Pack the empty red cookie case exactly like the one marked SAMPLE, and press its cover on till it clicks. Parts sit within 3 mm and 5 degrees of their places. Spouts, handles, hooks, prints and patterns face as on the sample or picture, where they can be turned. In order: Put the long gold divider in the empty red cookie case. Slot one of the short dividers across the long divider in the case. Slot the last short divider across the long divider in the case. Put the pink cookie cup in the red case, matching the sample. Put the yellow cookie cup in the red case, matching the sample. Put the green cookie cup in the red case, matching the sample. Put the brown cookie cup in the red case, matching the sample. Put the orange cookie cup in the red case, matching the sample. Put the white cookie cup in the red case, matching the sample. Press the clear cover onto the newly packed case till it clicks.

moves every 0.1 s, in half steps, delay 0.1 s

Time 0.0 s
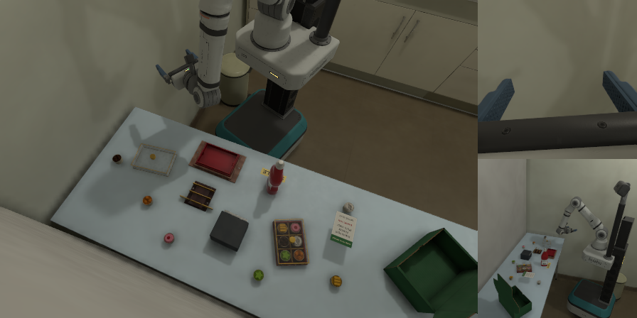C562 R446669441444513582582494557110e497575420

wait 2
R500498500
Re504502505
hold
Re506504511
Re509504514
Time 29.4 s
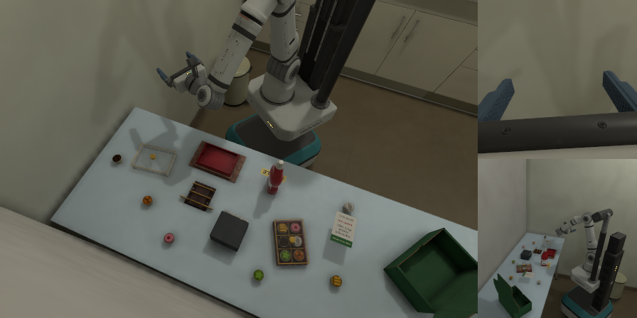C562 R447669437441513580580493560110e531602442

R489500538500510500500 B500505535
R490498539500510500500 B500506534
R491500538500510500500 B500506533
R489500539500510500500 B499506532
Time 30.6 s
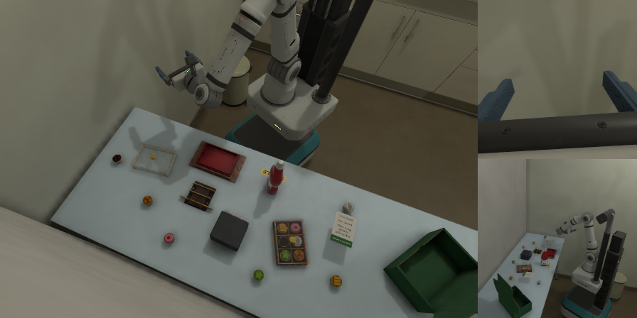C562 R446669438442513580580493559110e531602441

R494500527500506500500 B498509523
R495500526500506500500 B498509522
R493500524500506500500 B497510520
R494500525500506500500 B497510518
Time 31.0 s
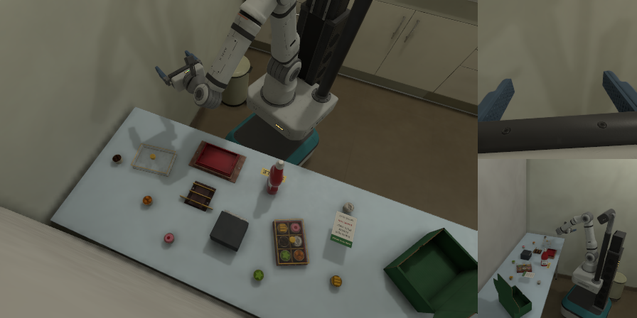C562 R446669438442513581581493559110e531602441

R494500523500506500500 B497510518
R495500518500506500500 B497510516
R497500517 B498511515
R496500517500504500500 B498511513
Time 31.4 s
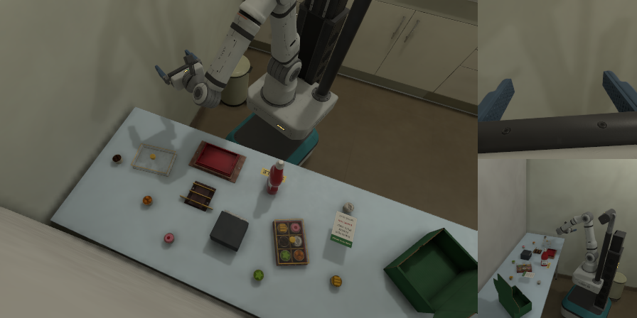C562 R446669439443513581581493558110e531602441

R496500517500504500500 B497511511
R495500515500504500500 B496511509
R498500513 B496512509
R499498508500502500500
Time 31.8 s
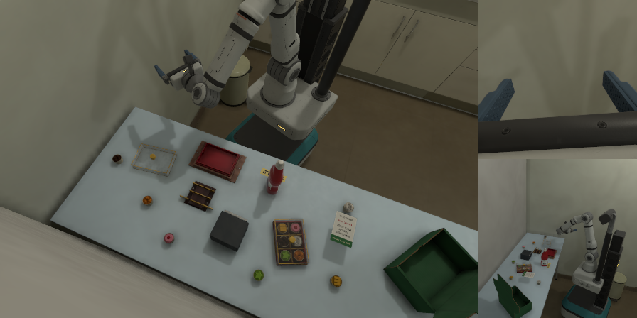C562 R445670440444513582582493557110e531602441

R501498507500502500500 B497512507
R500500506
R500500506500502500500
R500500506
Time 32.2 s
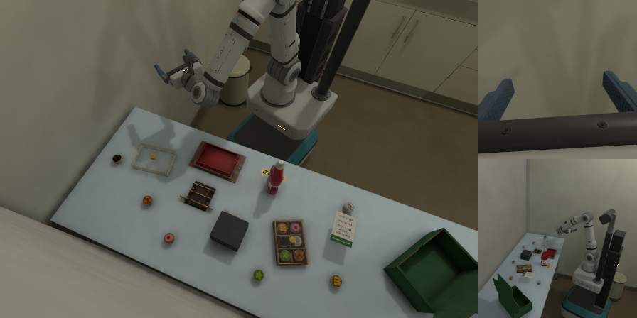C562 R445670441444513582582493557110e530602441

R498500504
R500500503
hold
hold
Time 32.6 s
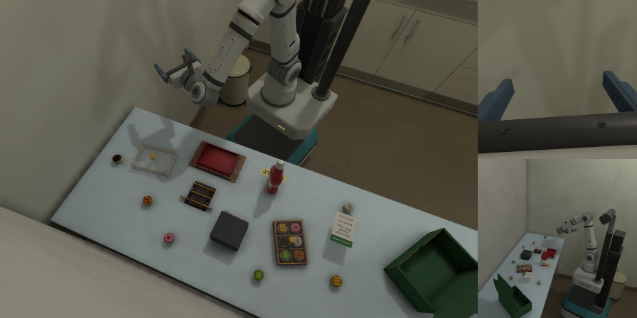C562 R445670441444513582582493557110e530602441

R501506483500494497460 B500500500
R501512467500488494460
R499520450501478492460
R502520451498472489460
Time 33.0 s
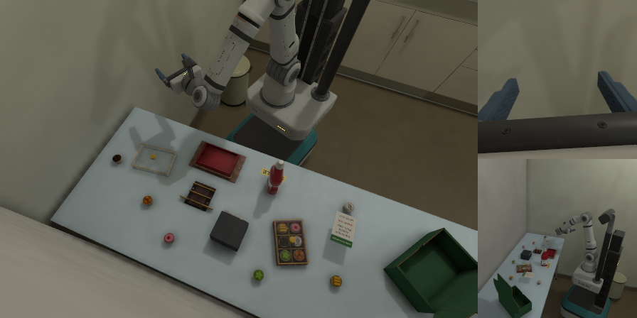C562 R444672435438515577576490564089e531602439

R500520448497466487460
R497520450497464484460
R499518456496464483460
R500516460494466484462
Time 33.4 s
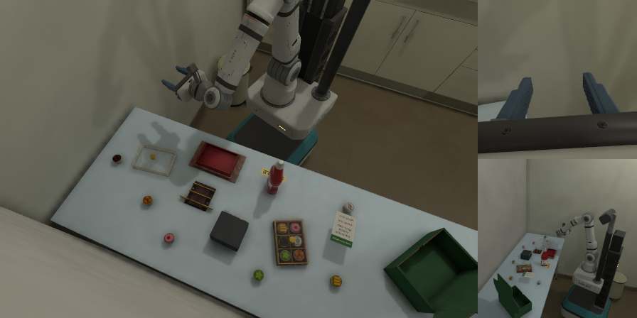C562 R445676425423525559557485581053e536600443

R500516460495466485500
R500516460497464484500
R502516459498464483500
R502516459497464484500
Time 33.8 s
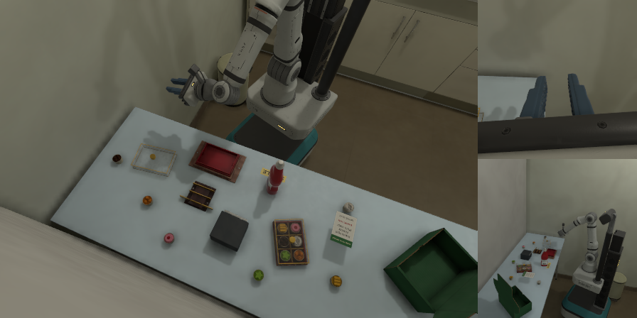C562 R445680416414535537533481593024e541599448

R502516456498464486500
R503516458500464484500
R505516456501464486500
R505516456501464486500
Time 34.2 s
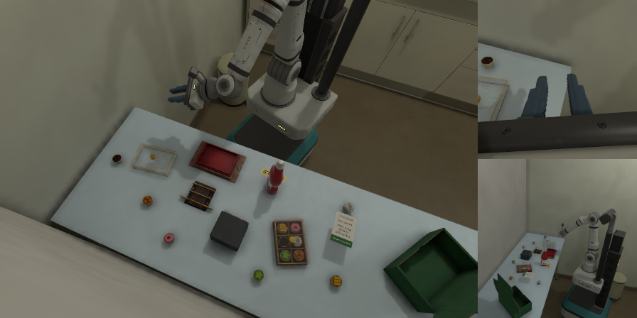C562 R445683407412545514506480598024e545598453

R505516456501464486500
R505516456501464486500
R506518455502462487500
R506518455502462487500
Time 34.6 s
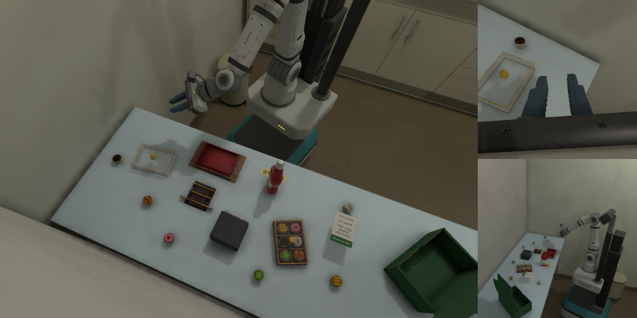C562 R446687398416554492478479595024e546597455

R507518457504464486500
R506516455504464486500
R508516454504462489500
R509516455504462489500
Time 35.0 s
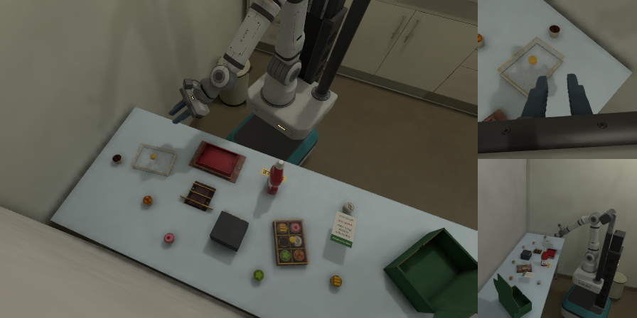C562 R448691388426562472451480585024e545598455

R510516457504462489500
R509516458504464489500
R509516458502464490500
R509516455501462489500
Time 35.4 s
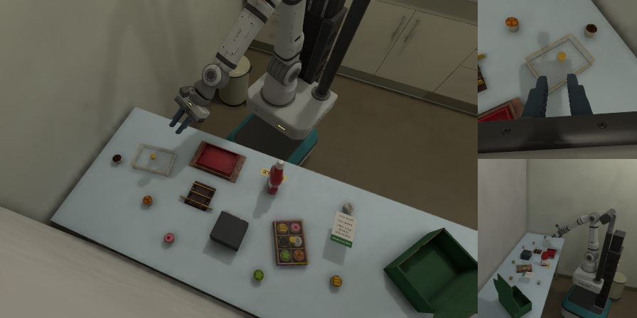C562 R450694379441568456429483568024e541598452

R512516458501462489500
R510514460502462490500
R511514461502462490500
R511516461502462490500
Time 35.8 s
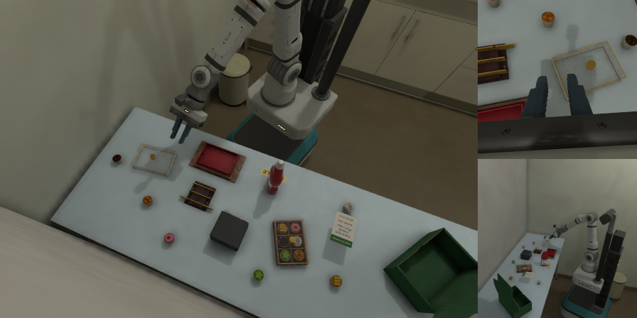C562 R452698370461572443412489546024e535600448

R510514462501464492500
R510514462501462492500
R513514463501462492500
R511514464501462492500
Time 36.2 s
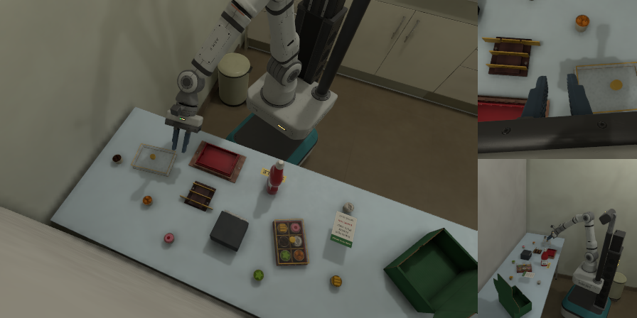C562 R454701362483575436402495520024e526602443

R512512465498462491500
R511512467498462491500
R511512467496462493500
R511512467498462494500
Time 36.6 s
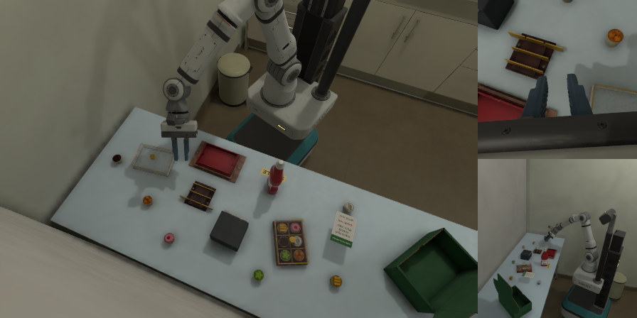C562 R457704355506574433400501492024e517607437

R512512468498462494500
R512512468496462493500
R511512470496462493500
R509512471496462493500
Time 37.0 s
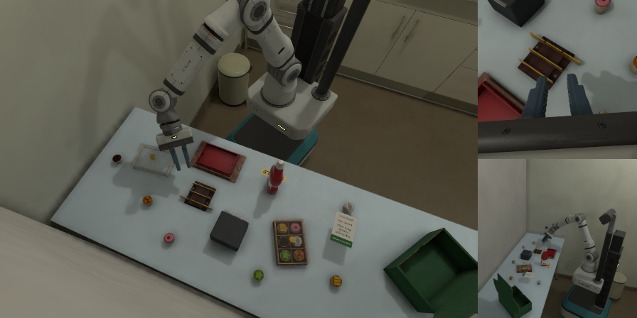C562 R459706348528572436407505465024e507614430

R512510471495462494500
R511512472495464494500
R512512474496462495500
R511510472495462497500
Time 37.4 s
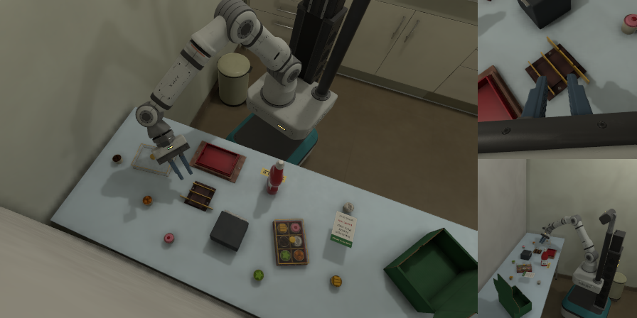C562 R461709342547568445420507440024e499622422

R511510472495462497500
R509512474495462497500
R509514471495462497500
R510514465493462498500
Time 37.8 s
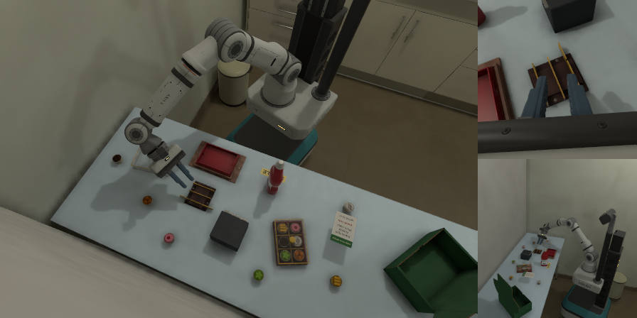C562 R463711337563565458440506420024e493633413

R509516458492464499500
R508520454493468501500
R507520457494478502500
R507514465495488504500
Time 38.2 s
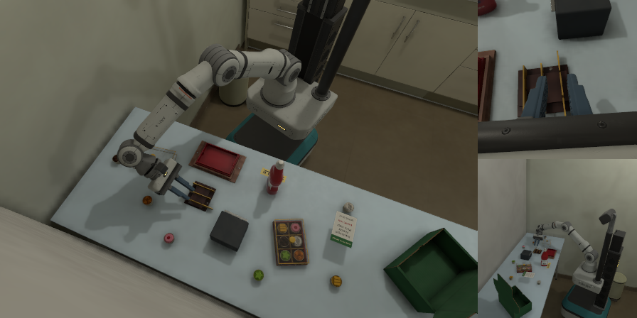C562 R465715327571564470460501408024e489646403

R503506482497494503500
R500502494
hold
hold
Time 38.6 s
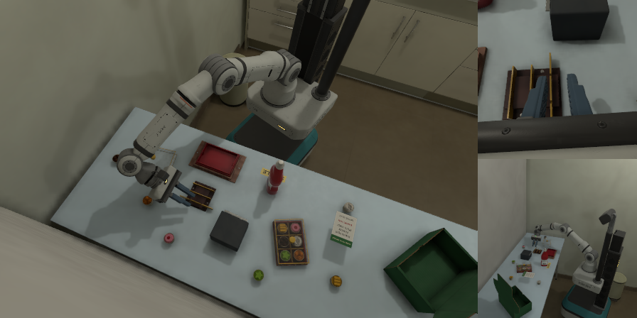C562 R465716325571564471462500407024e489649402

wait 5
R498498501
hold
hold
hold
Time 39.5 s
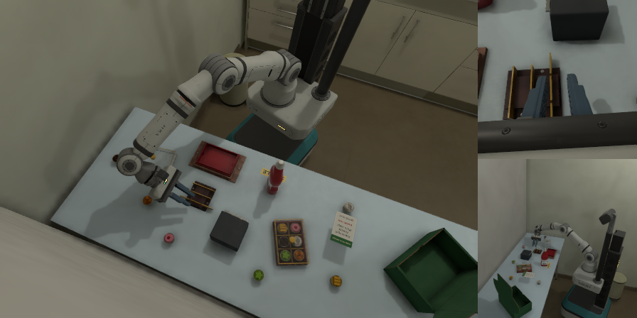C562 R465716325571564471462500407024e488649402

R511510504502502499500
R521522506
R524534506502502499500
R518542506502502499500
